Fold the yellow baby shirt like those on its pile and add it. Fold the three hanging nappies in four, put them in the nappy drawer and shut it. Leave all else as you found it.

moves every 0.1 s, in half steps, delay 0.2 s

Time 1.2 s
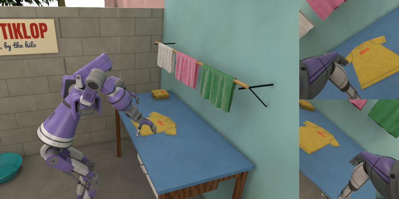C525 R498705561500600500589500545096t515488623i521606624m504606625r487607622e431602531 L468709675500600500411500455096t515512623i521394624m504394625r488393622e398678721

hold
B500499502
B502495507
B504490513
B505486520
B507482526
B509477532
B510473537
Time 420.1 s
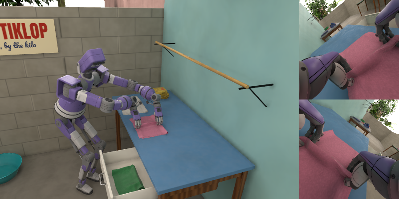C525 R482748655501600500540499408026t515530623i521569625m504572624r487567621e427684620 L524749668500600499475501597022t516470623i521433624m504431625r487435622e465690740

Rt499488501i500508500m500505501r500510500 Lt500513501i500490501m500491501r500489500
R498506501t500489501i501508500m500505501r500508500 Lt500512501i500490501r500490500
Rt500490501i501506500m500505501 L501510502t500510500i500491500m500493500
Rt500492500 Lt500508500i500493500m500495500
Rt500493500i499500500m500504500 Li500494500m500496500
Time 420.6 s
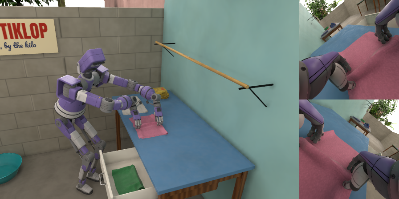C525 R482748655501600500540500409040t515520624i521576625m504575625r487577621e427684620 L524749669500600500475501597039t515480624i521426625m504425625r487424622e465690740

Rt500499500i500497500m500501500r500498500 L500508503t500500501i500500501m500501500r500502500
Rt500508500i500497500m500499500r500494500 Lt500490499i500504500r500505500
Rt501519498i500492499m500496500 Lt501478496i500511498m500506499
Rt502528494i499487498m500493499 Lt503468492i500517497m500508499
Rt503528492i499485497m500491499r500497500 Lt503475493i500516497m500509499r500503500
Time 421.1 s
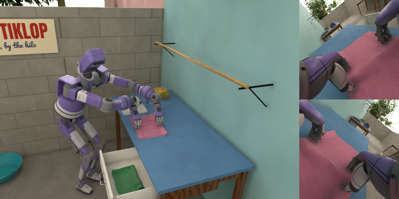C525 R482748655500600500540500409046t515515624i521577625m504577625r487575621e427684619 L524748669500600500475500597046t515484624i521422626m504422625r487424622e465690740

Rt501514496m500492499r500495500 L501508502t501489497m500507499r500506500
R500504500t499500501i500497500m500495500r500494500 Lt499501501i500503500m500505500r500507500
Rt499494503i500499500m500498501r500494500 Lt498505503i500501501m500502501r500506500
R500506500t499493503i501500501 L500508503t498506503i500499501r500504500
Rt499494502i501501501r500497500 Lt499506502i500498501r500503500
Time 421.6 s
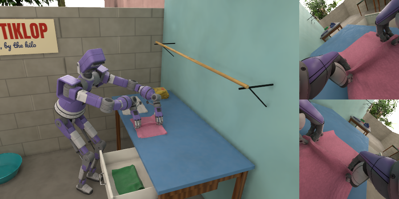C525 R482749655500600500540500409008t517542619i520564624m504566623r487568621e427684620 L524749669500600500475500597008t517458619i521437623m504432623r487432622e465690740

Rt499495502i500502501m500500501r500498500 Lt499505502m500501501r500503500
R500508500t499495502r500498500 L500510503t499504501
Rm500500501 Lt500503501i500497501m500500501
R500508500t499494501i500504501m500502501r500502500 Lt500505501i500496501m500499501r500498500
R500506500t499490501i500506501m500504501r500506500 Lt500509501i500493501m500497501r500494500
Rt499488501i501507501m500506501r500509500 Lt500511501i500492501m500495501r500491500
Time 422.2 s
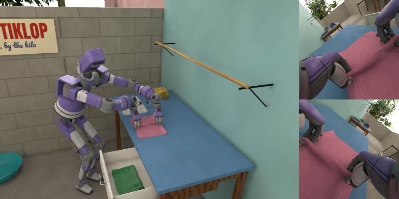C525 R482749655501600500540499408014t516535623i520564624m504565624r487562621e427684620 L524749668501600500475501597015t515466623i521437624m504434624r487438622e465690740

Rt500490501 Lt500510501i500493501
Rt500492501i501505500m499505501 L500510503t500508501i500494501m500496501
Rt500496501i500502500m499502501r500499500 Lt500504501i500497501m500499501r500501500
Rt500502500i500499500m500501501r500495500 L501510502t500501501i500497501m500499501r500503500
Rt501510498i500494499m500498500r500494500 Lt501492499i500502500m500501500r500505500
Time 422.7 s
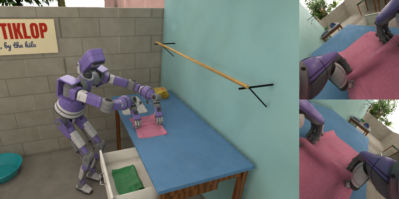C525 R482748655501600500540500409030t515525624i521570625m504570624r487571621e427684619 L524749669501600500475500597030t515476624i521431625m504430625r487429622e465690740

R500506500t502518496i500490498m500496499 L500508503t501485497i500506499m500503499r500504500
Rt502523493i499487497m500494499 Lt502480495i500509498m500505499r500503500
R500506500t502521492i499487496m500493498r500499500 L500508503t502478492i500512496m500507498r500503500
Rt501511496i500492498m500495499r500497500 L500508503t501487496i500508498m500506499r500503500
Rt500502500i500496499m500498500r500497500 Lt500497500i500503500m500504500r500503500
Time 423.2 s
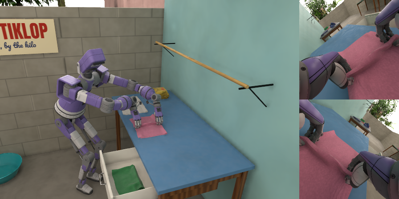C525 R482749655500600500540500408004t517544619i521560623m504565623r487565621e427685620 L524749669500600500475500597009t517460621i521438623m504434624r487434622e465690740

R500506500t499497502i500498501m500500502r500497500 L501508502t499502502i500501501r500503500
Rt499495503i500499501r500497500 Lt498504501r500503500
Rt499494503i500500501r500497500 Lt498504501i500499500m500502500r500503500
Rr500497500 L500510503t499504501i500498501m500501501
Rt499496501 Lt499503501
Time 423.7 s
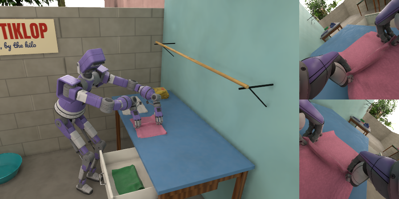C525 R482749655501600500540499408004t516541621i521559624m504562624r487561621e427685620 L524749669500600500475500597007t517461622i521440624m504436624r487439622e465690740

Rt499495501i500502501r500501500 Lt499503501i500497501m500500501r500499500
Rt499492502i500504501m500502501r500505500 Lt499505501i500496501m500499501r500496500
Rt499491502i500505501m500503501r500507500 Lt499506502i500495502m500498501r500494500
R498506501t499494502i500503501m500501502r500503500 Lt500504501i500498501m500500501r500498500
Rt500494502i500503501 Lt500498500r500504500
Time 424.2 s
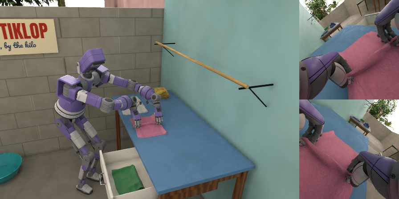C525 R482749655501600500540499408009t516537623i521560624m504562624r487560621e427685620 L524749668501600500475501597012t515466623i521439624m504437624r487439622e465690740

Rt500494502 Lt501492498i500502499m500502499
Ri501501501 L501510504t501490497i500503499m500503499
R500508500t500499501i501498501m500498501r500498500 L501508504t501490497i500504499
Rt500506499i500496499m500498500r500494500 Lt501484494i500508498m500505499
R500508500t501514495i499492497m500496498r500493500 L501508502t502478490i499512496m500507498
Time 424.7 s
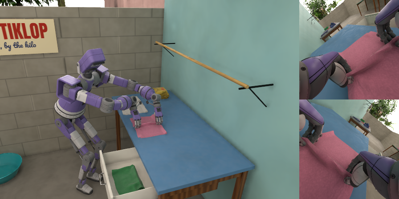C525 R482748655501600500540500408015t515532624i521563626m504562625r487563621e427684619 L524749669500600500476500597007t516462622i521441624m504437624r487441622e465690740

Rt502523491i499488495m500494497r500494500 Lt502478489i499512495m500508497r500501500
R500504500t502522491i499488496m500494498 Lt502478489i499512495m501509497r500502500
R500504500t503523490i499486495m500493498 Li500513495
R500506500t503523489i500485494 Lt502478490
Rt503524488m501493497r500499500 Lt502478489r500501500
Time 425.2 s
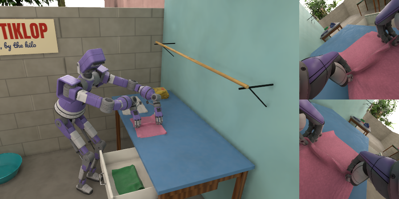C525 R482749655500600500540500409001t516542622i521558624m504558624r487556621e427685620 L523749669500600500476500597001t517458621i520442624m504441623r487442622e465690740

Ri499484494m501492497 L500510503t502477489i499515494m500507498
Rt502524488 Lr500502500
Ri499483493r500499500
R499508498t503525487m500492497r500499500 L501508502
hold
Ri498483493r500499500 Li500516494
hold
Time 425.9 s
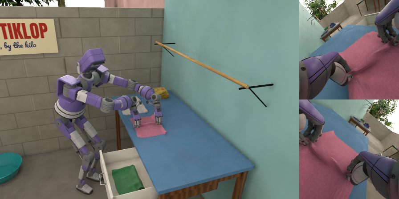C525 R482748655501600500540499409000t517542622i522558625m504557624r487554622e427685620 L523749669500600500476500597000t517457622i520442624m504442624r487444622e465690740

Rt502526487
Lt502476489m500507498r500501500
Lt502476488
Lr500502500
R502506499 Lt502475487i499517493m500508497
R502502499 L500506503t502475488
R499496498 L501498504
R499484498r500499500 L502486503
R502472499 L501474502t502475487i501518493m501507497
R502462499501498502500 L500464500m501507497r500502499
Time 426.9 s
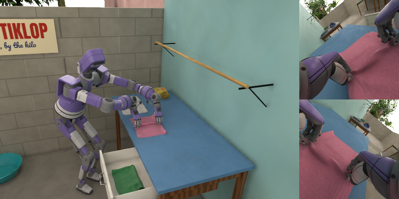C525 R482748655500600500540500409000t517542622i522558625m504556624r487554622e427684619 L524748669500600500476500597000t517457622i519441625m503444624r487445622e465690740

R500458500 L500458500
R500456500 L500452500
R501454502e505472496 L501454502i498518493
R501454502e507462499 L500452500
R502456499e507456499 L500456500
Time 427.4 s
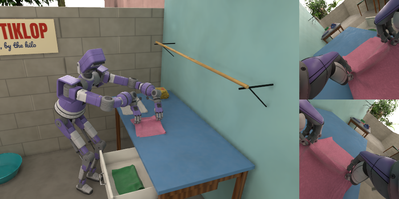C525 R482736655500600500541501409000t517542622i522558625m504556624r487553622e428678617 L524736669500600500475500597000t518457623i521442625m504444624r487447621e466684743

R500462500e504462499 L500462500t502474487m501507497
R500466500e502464496 L500468500
R502478499e503468500 L500478500
R502486499e502476503 L500486500i501519492r500501500
R500492500e501486502 L500492500m500508496
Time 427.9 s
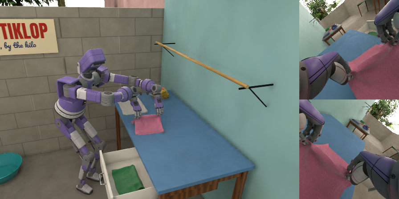C525 R482727655500600500541500409000t517542622i522558625m504556624r487553622e429670617 L524727669500600500475500597000t517457623i519442625m504444624r487447621e467681744

Lt502474486
Lm500508496
hold
hold
Ri498482492
hold
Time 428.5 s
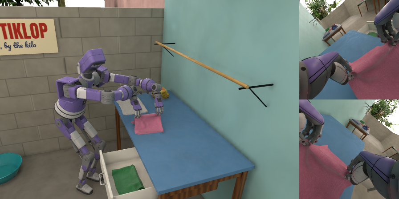C525 R482725655500600500541500409000t517543622i522558625m504556624r487553622e429666617 L524726669500600500475500597000t519457623i523442625m504444624r487448621e467680744

L500500500
hold
hold
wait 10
R500494500 L500496500
R500488500 L500488500
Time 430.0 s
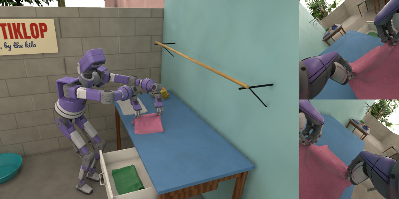C525 R482725655500600500541501409000t516543622i520559625m504556624r487553622e429666617 L524726669500600500475500597000t519457623i523442625m504444624r487448621e467680744

R499480498 L498478501
R499474498e499474498 L497472500
R499466498500498500500e500456503 L497466500
R497460500e498456501 L497460500
R499460498e497462500 L496458501498498501500
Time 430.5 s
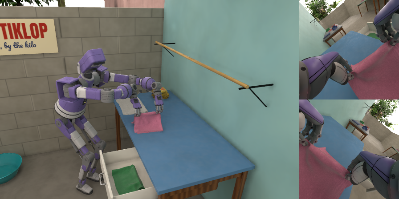C525 R482720654500600500541500409000t516543622i520559625m504556624r487553622e429663616 L523720669500600500475500597000t519457623i523442625m504444624r487448621e467678744

R499460498e497460502 L494460499
R499460498500498500500e494460499 L496460501
R498462497e495472496 L496462501500498500500
R498468497500498500500 L494470499
R496478498500496500500 L492478499501498502500
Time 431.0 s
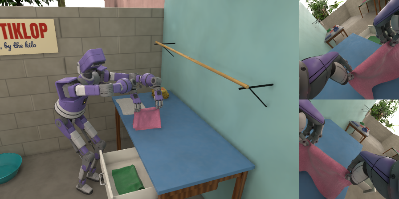C525 R481710654500600500543500410000t516543622i520559625m504556624r487553622e428652616 L522710669500600500474500597000t519457623i523442625m504444624r487448621e468673745

R494484495 L490484500501496502500
R491486492500494500500 L487486500500494500500
R489490489500492500500 L482490499500490500500
R485492487500488500500 L477490500500488500500
R481492482500486500500 L471490502500486500500
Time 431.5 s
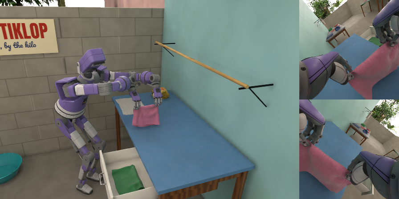C525 R480704653500600500547500412000t516543622i520559625m504556624r487553622e426648614 L519704669499600500470500595000t519457623i523442625m504444624r487448621e468671747

R480492480498484501500 L468492502500486500500
R478492479500484500500 L466494501500484500500
R477494477500484500500 L464494500500482500500e492492526
R476496478501484502500 L464496500500482500500e494488522
R476498478501482502500i500481492e475492464 L464498500498484501500
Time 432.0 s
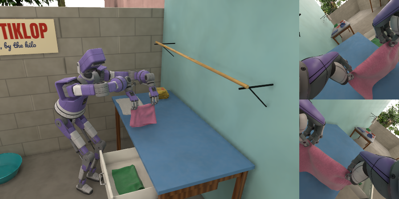C525 R474702648500600500558500419000t517543622i520559625m504556624r487553622e421647605 L511702670500600500457500590000t519457623i523442625m504444624r487448621e466670754

R478498479500482500500 L463498501498484501500
R478498479500484500500 L462500499501484502500
R476500478500482500500 L459502499501482502500
R474502477500480500500 L456502499500480500500
R474502477498480501500 L453502498500480500500
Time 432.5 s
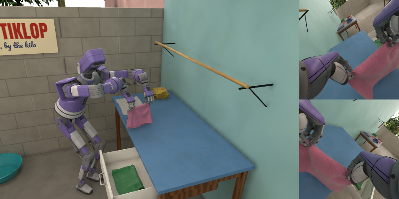C525 R468702642500600500571500429000t517543622i520559625m504556624r487553622e415645595 L501702669499600500443500582000t519457623i524442625m504444624r487448621e464668759

R477502477498482501500 L455502497501482502500
R478502479501482502500 L458502497501482502500
R480502480501482502500 L460500498500482500500
R481502482500484500500 L462502497500482500500
R482502483500484500500 L459502496500484500500
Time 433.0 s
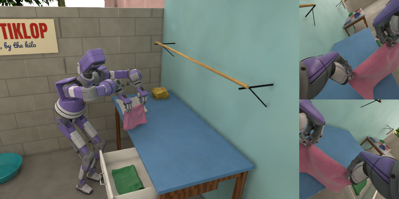C525 R461702636499600500582501443000t517543622i520559625m504556624r487553622e406646585 L489702669500600499429500570000t518457623i524442625m504444624r487448621e464668761

R481504482500482500500 L459504496501484502500
R483504481500482500500 L459504496501482502500e507492482
R484506482500482500500 L461504495500482500500
R483504485500482500500 L462506497500484500500
R486504488500486500500 L466506496501486502500
